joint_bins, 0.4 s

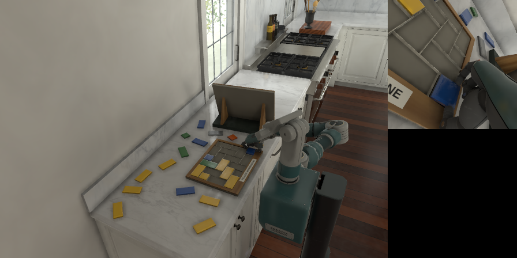R joints 91 113 -105 117 -118 42 -168, 363 -512 18, 0 -23 -97, 100 0 0, 26, tips 17 20 107, 16 75 107, 6 45 63, -10 43 56, -22 42 51. Torso joints 713. Base. Camera -98 814 1110, 45 -70 -55, -86 -51 -6

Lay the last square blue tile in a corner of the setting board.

128 127 127 128 126 127 130 27 127 126 129 128 130 129 128 128 128 128 128 128 128 128 128 128 128 128 128
